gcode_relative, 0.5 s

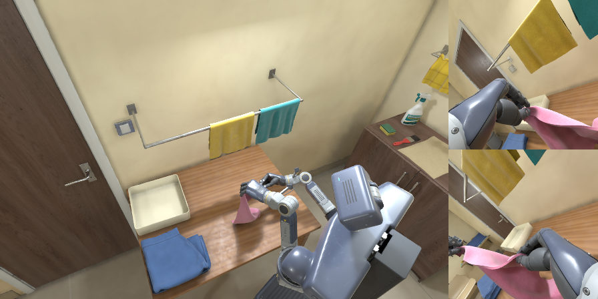R 476 -112 1005, 10 98 -18, 100 -10 0, 0, tips 17 42 125, 21 54 127, 4 50 127, -13 47 121, -28 49 109. L 466 29 1128, 59 7 -81, -80 -10 -59, 1, tips 16 -38 124, 22 -53 126, 4 -54 126, -12 -47 122, -28 -49 109. Base. Camera 9 609 2159, 50 -48 -72, -69 -72 0

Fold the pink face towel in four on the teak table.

T1 G91 G1 X-6.7 Y4.0 Z-11.8
T2 G91 G1 X0.0 Y0.0 Z0.0 A0.0 B0.0 C0.0 S0.0
